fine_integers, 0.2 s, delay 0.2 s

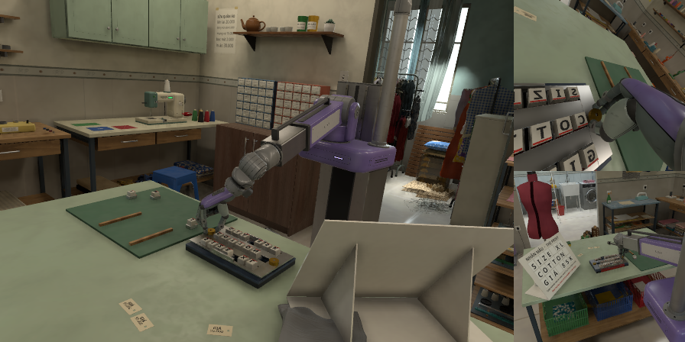R 743 79 47, 0 0 -100, 77 -64 0, 18, tips 14 31 122, 24 64 123, 6 63 122, -8 28 65, -17 31 57. Base. Camera 1354 862 518, -68 -68 -27, -72 69 8
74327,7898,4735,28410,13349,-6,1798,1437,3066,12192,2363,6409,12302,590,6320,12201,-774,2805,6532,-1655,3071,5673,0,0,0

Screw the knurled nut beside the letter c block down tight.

74403,7884,4782,27976,14210,-26,1730,1531,3026,12200,2346,6492,12306,592,6427,12202,-761,2816,6567,-1613,3073,5711,3,5,0
